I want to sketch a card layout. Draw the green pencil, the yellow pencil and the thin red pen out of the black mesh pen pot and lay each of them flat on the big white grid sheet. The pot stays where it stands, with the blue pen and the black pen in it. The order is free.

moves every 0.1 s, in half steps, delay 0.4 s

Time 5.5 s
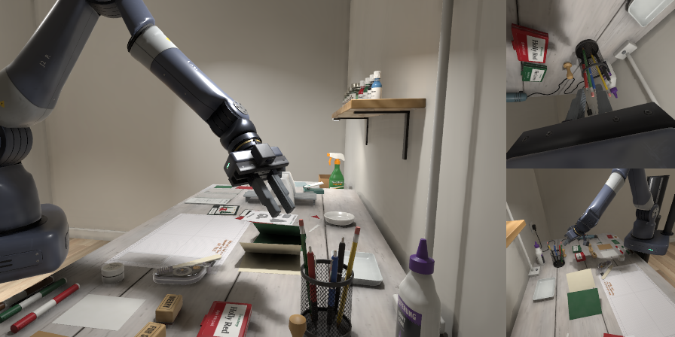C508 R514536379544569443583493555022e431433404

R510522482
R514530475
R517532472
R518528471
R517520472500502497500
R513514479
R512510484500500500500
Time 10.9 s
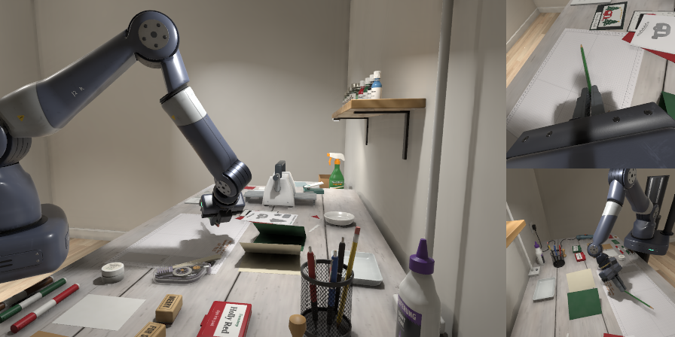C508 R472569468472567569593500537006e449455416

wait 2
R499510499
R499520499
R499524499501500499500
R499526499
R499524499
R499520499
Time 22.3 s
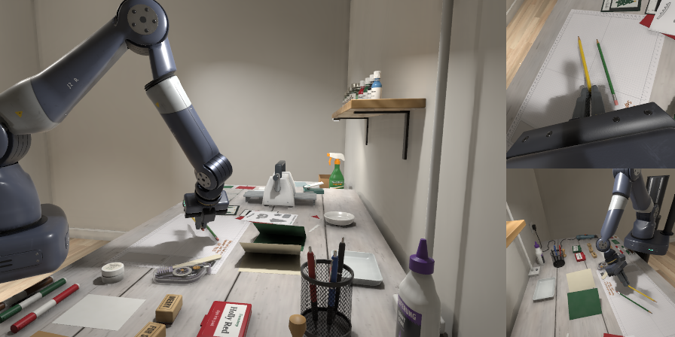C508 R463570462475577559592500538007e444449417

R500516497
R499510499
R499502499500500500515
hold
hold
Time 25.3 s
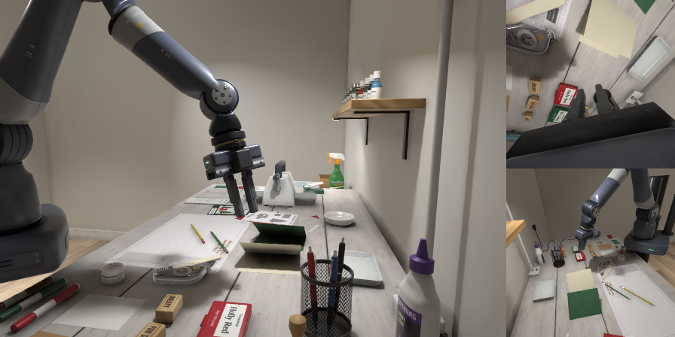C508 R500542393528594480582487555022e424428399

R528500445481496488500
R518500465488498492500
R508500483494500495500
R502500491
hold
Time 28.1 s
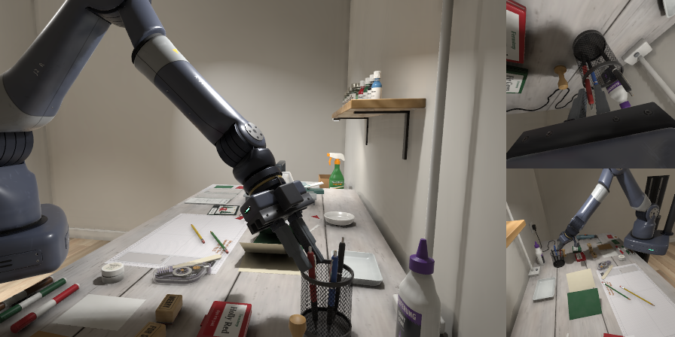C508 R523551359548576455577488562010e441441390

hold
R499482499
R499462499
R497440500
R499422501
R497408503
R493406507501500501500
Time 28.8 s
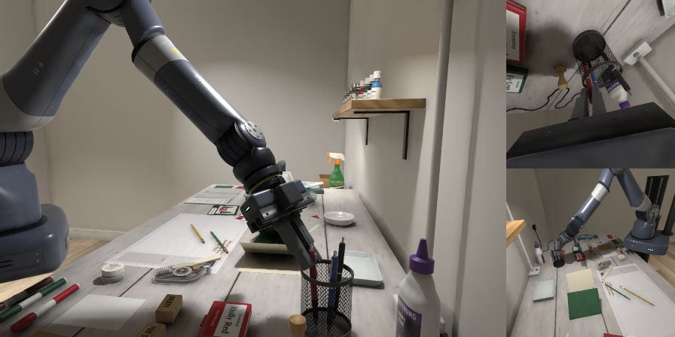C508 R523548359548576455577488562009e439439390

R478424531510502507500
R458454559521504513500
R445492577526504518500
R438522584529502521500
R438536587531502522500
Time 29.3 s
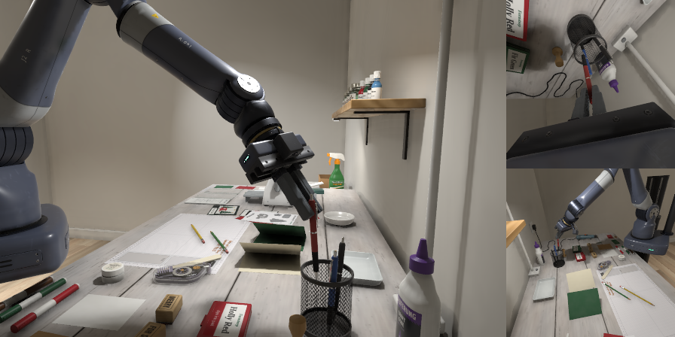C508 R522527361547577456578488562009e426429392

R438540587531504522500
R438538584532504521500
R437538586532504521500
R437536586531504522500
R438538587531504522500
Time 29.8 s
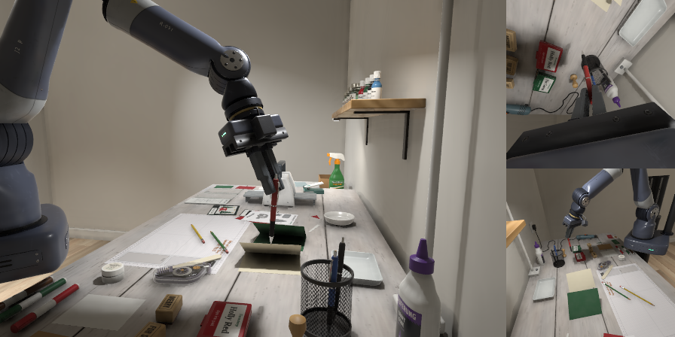C508 R505530385529593479582487556009e419425396

R437540588532504521500
R438538584531504520500
R438538584529504521500
R435542587531504522500
R437544588531504522500
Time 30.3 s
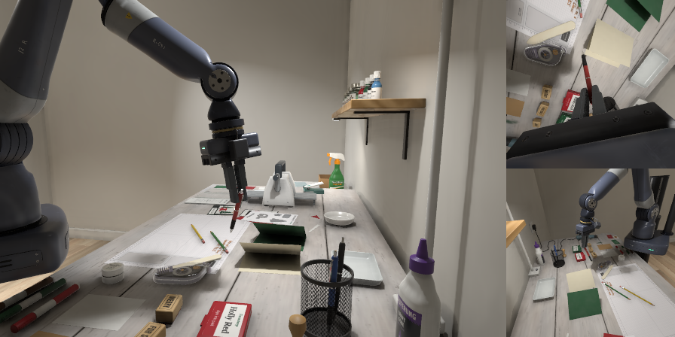C508 R490539406512599504586488550009e419425399

R437544586531504522500
R439546583529504521500
R441548581528504520500
R442552580528504520500
R442556577528504520500
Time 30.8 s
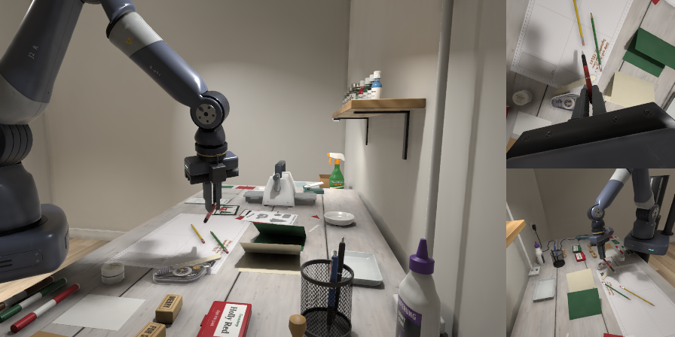C508 R474549430493595532589492544009e425429404

R447552568526504518500
R454548561524504516500
R467534543516504512500
R477522525509502508500
R488510511504500504500
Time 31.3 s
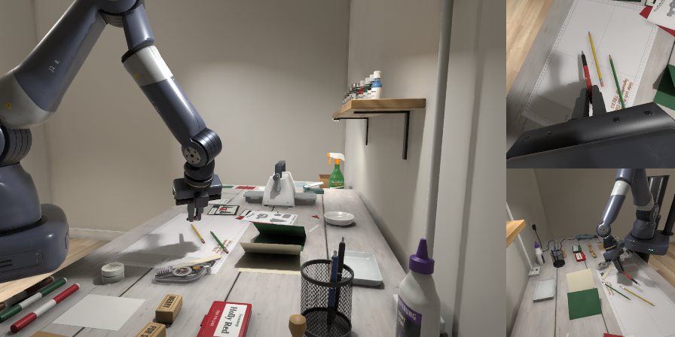C508 R458563452479581555592497540009e437440412

R493504505
hold
hold
hold
hold
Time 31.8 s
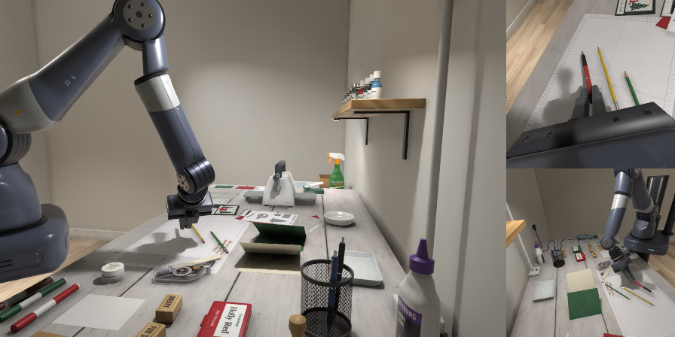C508 R452569461474572564593500538009e442446416

R499510499503500500500
R499520499504500501500
R501524499504500501500
R500524497504500501500
R499522499
R499518499501502501500
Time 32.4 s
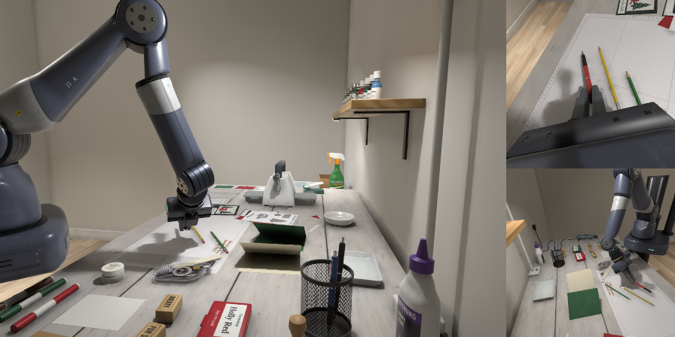C508 R452572461474571565593500538009e444449416

R499510499
R501502499500500500513
hold
R499500499
hold
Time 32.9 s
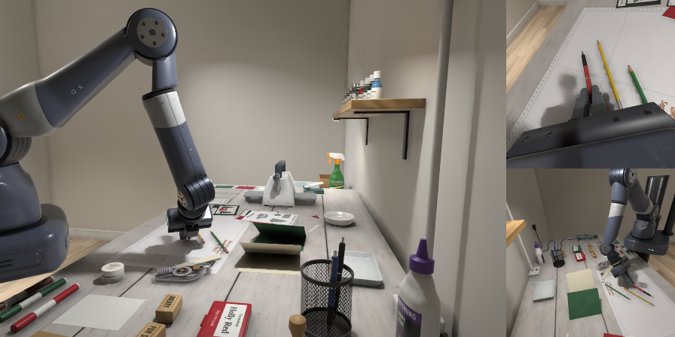C508 R452577461473569567593500537009e448454416

hold
hold
R499484499
R499468499501500499538
R500448500
R500430500
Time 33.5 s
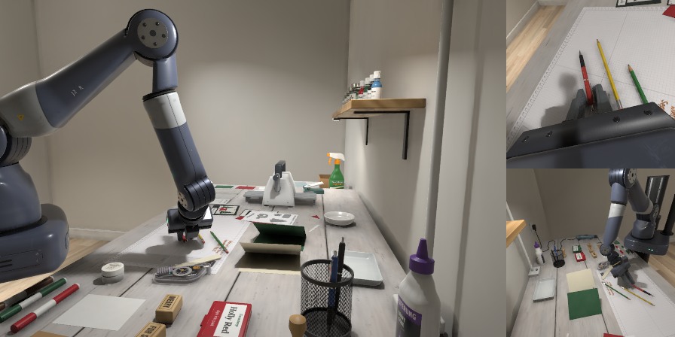C508 R452577461473569567593500538022e448454416

R499416499
R499410499
R497418500
R497428500
R499448499
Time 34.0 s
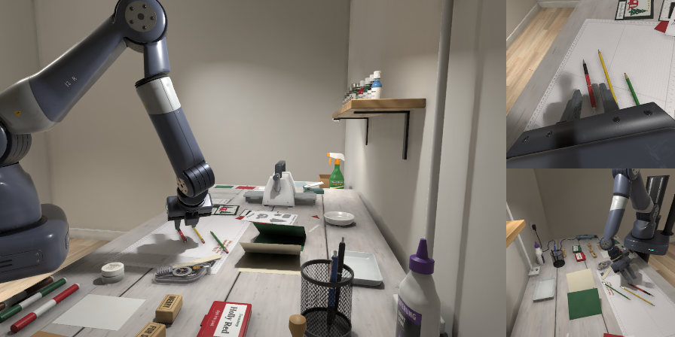C508 R452562461474569567593499537049e439442413

R500468500
R500484500
hold
R499498499501500501500
R499500499
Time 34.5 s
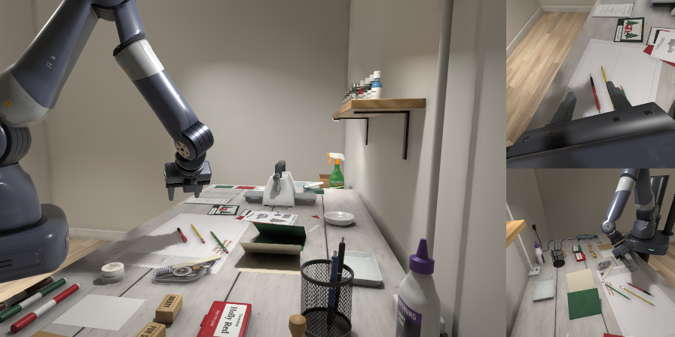C508 R452545461474570567593499537060e427431410

hold
hold
hold
hold
hold
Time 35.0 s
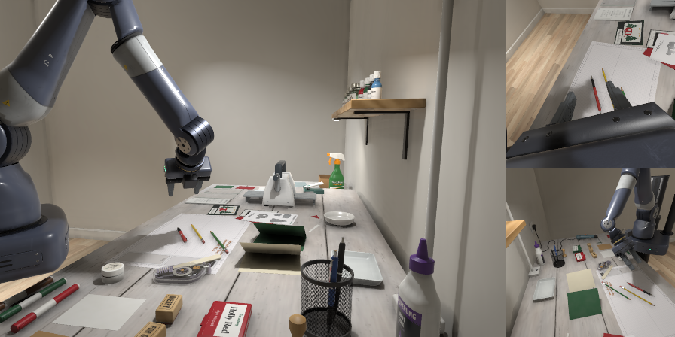C508 R452545461473569567593500538060e427431410

hold
hold
hold
hold
hold
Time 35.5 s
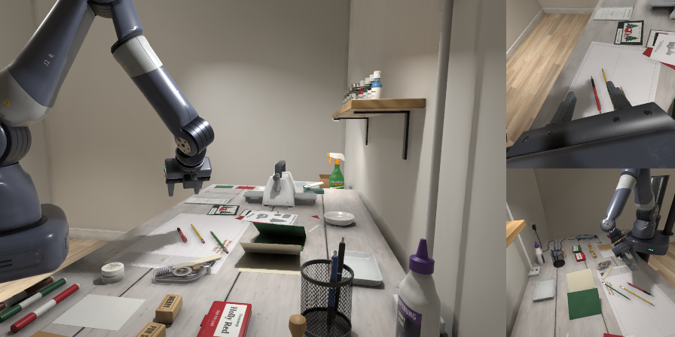C508 R452545461473569567593500538060e427431410

hold
hold
hold
hold
hold
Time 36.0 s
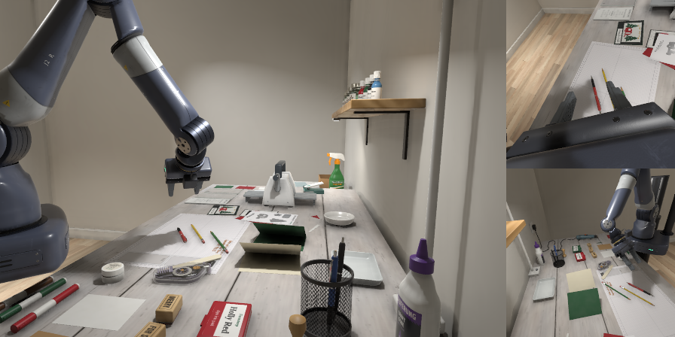C508 R452545461473569567593500538060e427431410

done
